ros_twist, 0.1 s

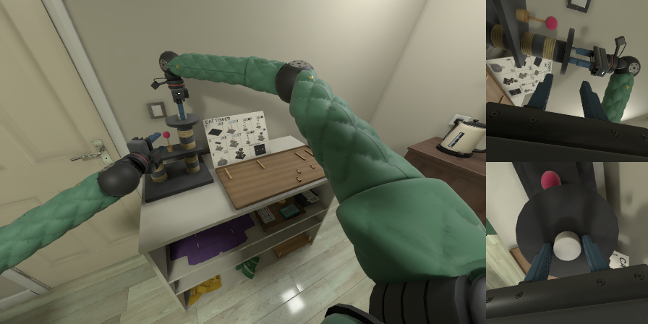R 962 -53 1211, 0 0 -100, 100 0 0, 48. L 754 52 1188, 90 -43 0, 0 0 100, 44. Base. Head -22 34. Camera 148 -32 1467, 76 -31 -57, -38 -93 1

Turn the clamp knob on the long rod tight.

right_twist: {linear: {x: -0.003, y: -0.003, z: 0.002}, angular: {x: -0.03, y: 0.01, z: 1.36}}
right_gripper: {position: 0.048}
left_twist: {linear: {x: 0.000, y: 0.000, z: 0.000}, angular: {x: 0.00, y: 0.00, z: 0.00}}
left_gripper: {position: 0.044}
cmd_vel: {linear: {x: 0.000, y: 0.000}, angular: {z: 0.00}}
head: {pan: 0.00, tilt: 0.00}
